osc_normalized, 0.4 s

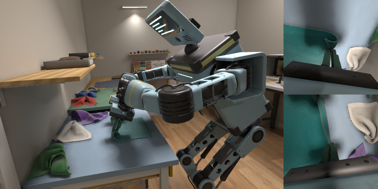R 572 -78 799, 40 22 -89, 91 0 41, 4. L 571 65 800, 41 -11 -91, 91 0 41, 6. Base. Camera 570 818 1162, -18 -95 -25, -98 19 -5

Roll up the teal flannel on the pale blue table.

[-0.069, 0.001, -0.016, -0.008, -0.287, 0.001, 1.00, -0.070, 0.000, -0.015, 0.013, -0.293, 0.001, 0.89, 0.000, 0.000, 0.000]
